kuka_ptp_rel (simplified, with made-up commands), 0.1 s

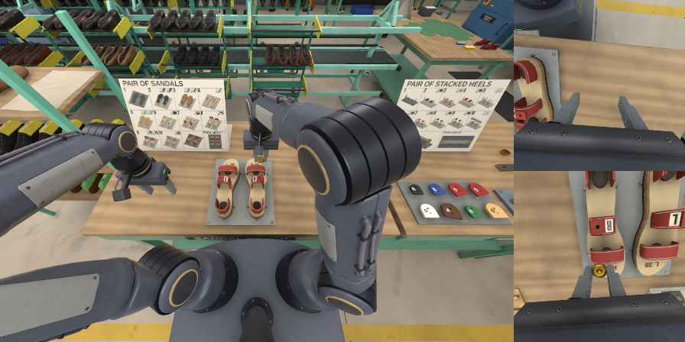R joints -63 42 -46 92 11 65 18, 434 -13 129, 0 -1 -100, 0 100 -1, 23. L joints -21 -11 -24 122 -26 69 7, 292 301 146, 0 0 -100, 0 100 0, 64. Torso joints 505. Base. Head 0 56. Camera 43 1 627, 56 0 -83, 0 -100 0

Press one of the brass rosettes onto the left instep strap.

R: PTP_REL {A1 -2.22, A2 1.10, A3 0.57, A4 -0.80, A5 0.84, A6 0.60, A7 2.56}
R: GRIP(0.2)
L: PTP_REL {A1 0.02, A2 0.01, A3 -0.04, A4 0.05, A5 -0.01, A6 -0.08, A7 -0.03}
